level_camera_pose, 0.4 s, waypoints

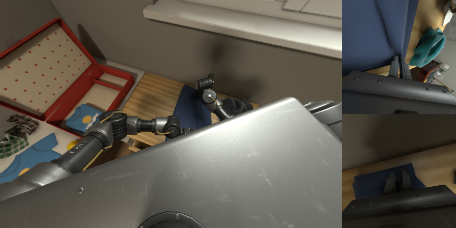R 224 682 517, 17 88 45, 93 1 -36, 17. L 175 679 82, 59 78 -22, 73 -63 -28, 6. Base. Head -20 64. Camera 867, 0 90 44, 100 0 0
R556670379517588545593501464017 L544670270559578478573437472006 B500500500 E500500

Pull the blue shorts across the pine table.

R556671379517588545593500464036 L544670270560577477572436472029 B501500500 E501499
